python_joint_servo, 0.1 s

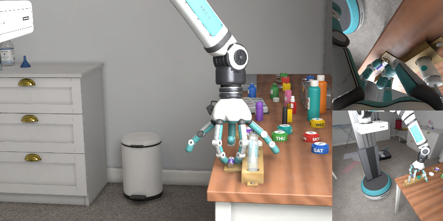R joints -22 78 63 -14 44 61, 647 193 18, -1 -19 -98, 88 -47 8, 158, tips 0 -119 127, -20 7 94, 69 95 130, -15 21 147, -25 -8 147. Torso joints 861. Base. Camera 478 -1100 433, 0 98 -22, 100 -1 -2
arm.servo_j([-0.385, 1.370, 1.102, -0.246, 0.766, 1.064])
arm.gripper.move(0.158)
arm.move_thumb(0.000, -0.119, 0.127)
arm.move_index(-0.020, 0.007, 0.094)
arm.move_middle(0.069, 0.095, 0.130)
arm.move_ring(-0.015, 0.021, 0.147)
arm.move_little(-0.025, -0.008, 0.147)
torso.move(0.861)
base.move(0.000, 0.000, 0.000)

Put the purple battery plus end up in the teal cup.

arm.gripper.move(0.156)
arm.move_middle(0.069, 0.095, 0.129)
arm.move_ring(-0.012, 0.017, 0.147)
arm.move_little(-0.021, -0.007, 0.147)
